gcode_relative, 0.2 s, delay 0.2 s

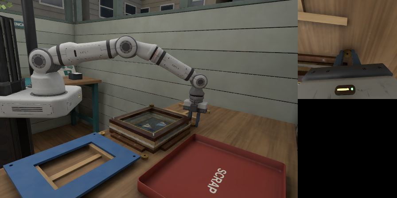R 793 -105 14, 1 0 -100, 83 -55 1, 25. Base. Camera 466 -892 351, 11 96 -26, 99 -10 5

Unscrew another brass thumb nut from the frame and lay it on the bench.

G91 G1 X0.0 Y0.0 Z0.0 A0.0 B0.0 C0.0 S35.7
